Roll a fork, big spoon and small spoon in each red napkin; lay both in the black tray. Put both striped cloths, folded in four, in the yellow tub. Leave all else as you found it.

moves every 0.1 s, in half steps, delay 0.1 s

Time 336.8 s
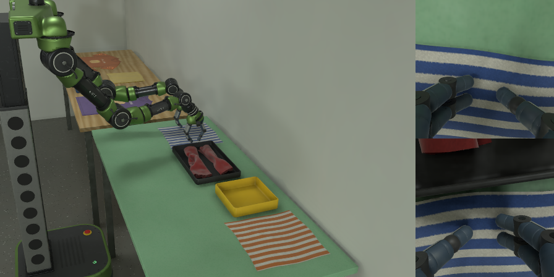C525 R491747774500600500406500467026t500478646i512521646m488521646e402695719 L475747821500600500593500536026t500522645i512479647m488479647e373694799

hold
hold
hold
L498496498500502500500
hold
R498500498 L498500498
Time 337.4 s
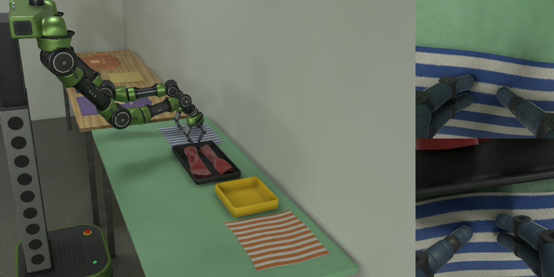C525 R491748774500600500406500467026t500478646i512521646m488521646e403695719 L475748821500600500594500535026t500522645i512479647m488479647e373694799

R498502498 L498502500
R498506498 L498506500
R498508498 L498506500
R498508498 L498508498
R498510498
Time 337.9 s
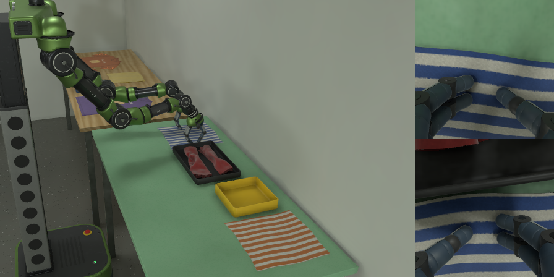C525 R491749774500600500406500467026t500478646i512521646m488521646e403695719 L475749821500600500594500535025t500522645i512479647m488479647e373694799

Rt500503499i500499500m500499500 Lt500498499i500502499m500502499
Rt500509497i500494499m500494499 Lt500493498i500506499m500506499
Rt500515494i500490497m500490497 Lt500488496i500509498m500509498
Rt500514495i500489497m500489497 L498508500t500487495i500510497m500510497
Rt500510497i500491498m500491498 Lt500489496i500510497m500510497
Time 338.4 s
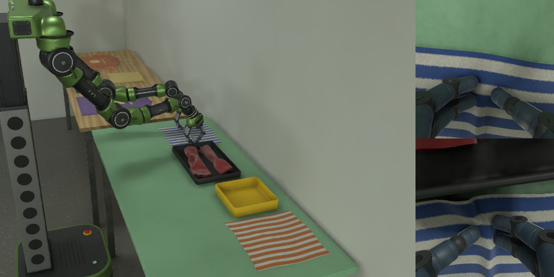C525 R491750774500600500406500467008t500489642i512514644m488514644e403694719 L475749821500600500594500535011t500513643i512485645m488485645e373693799

Lt500494499i500506499m500506499
Rt500504499i500495499m500495499 Lt500508505i500495503m500495503
Rt500503500i500496500m500496500 Lt500507504i500495503m500495503
R498504500t500502500i500498500m500497500 L496506498t500501501i500499501m500499501
R498506500t500501501i500499501m500499501 Li500500501
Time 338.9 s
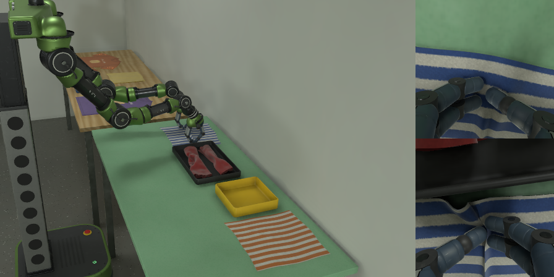C525 R491750774500600500406500467000t500493641i512509643m488509643e403694719 L475750821500600500594500535003t500510643i512490644m488490644e373693799

Rt500499501i500501501m500500501 Lt500501501i500499501m500499501
Rt500497502i500502502m500502502 Lt500502502i500498502
Rt500499501i500501501m500500501 L498508500t500499500i500500501m500500501
Lt500498499i500501500m500501500
Rt500504499i500497500m500497500 Lt500494498i500504499m500505499
Rt500509496i500493498m500493498 Lt500491496i500507498m500507498
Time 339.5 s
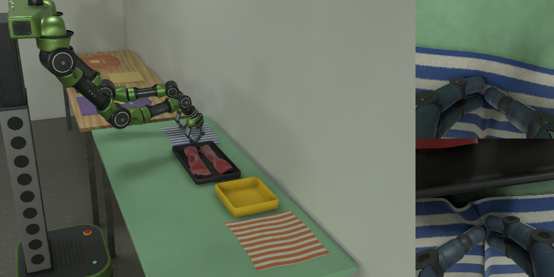C525 R491750774500600500406500467000t500492643i512509644m488509644e403694719 L475750821500600500594500535000t500508643i512491644m488491644e373693799

Rt500509496m500493498 Lt500492496i500507498m500507498
R498506498t500509496i500493498m500492498 Lt500493496i500506498m500506498
Lt500493497i500506498
hold
Rt500510495i500493497
Lt500506505i500496504m500496504
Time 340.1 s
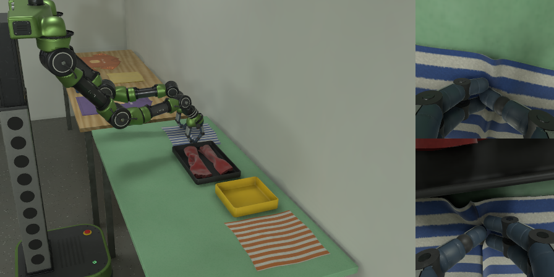C525 R491750774500600500406500467000t500493643i512508644m488508644e403694719 L475750821500600500594500535000t500503641i512495643m488496643e373693799

Lt500504505i500498504m500498504
Lt500502504m500499503
Lt500499502i500501502m500502502
Rm500493497 Lt500498501i500503501m500503501
Lt500497501i500504501m500504501
